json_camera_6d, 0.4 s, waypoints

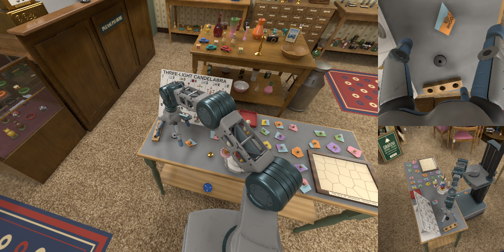R -87 17 921, 0 64 77, -92 29 -25, 160, tips 0 -92 158, 121 0 141, 0 92 158, -121 0 141. Base. Head 8 50. Camera 788, 0 -64 -77
{"arm": {"position": [-0.087, 0.017, 0.921], "rotation": [0.385, 0.709, -0.591, -0.923, 0.293, -0.249], "gripper": 0.160, "thumb": [0.000, -0.092, 0.158], "index": [0.121, 0.000, 0.141], "middle": [0.000, 0.092, 0.158], "ring": [-0.121, 0.000, 0.141]}, "base": [0.000, 0.000, 0.000], "head": [0.141, 0.873]}

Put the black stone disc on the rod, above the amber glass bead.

{"arm": {"position": [-0.087, 0.017, 0.921], "rotation": [0.385, 0.709, -0.591, -0.923, 0.293, -0.249], "gripper": 0.140, "thumb": [0.000, -0.071, 0.162], "index": [0.124, 0.000, 0.138], "middle": [0.000, 0.080, 0.162], "ring": [-0.124, 0.000, 0.138]}, "base": [0.000, 0.000, 0.000], "head": [0.139, 0.873]}
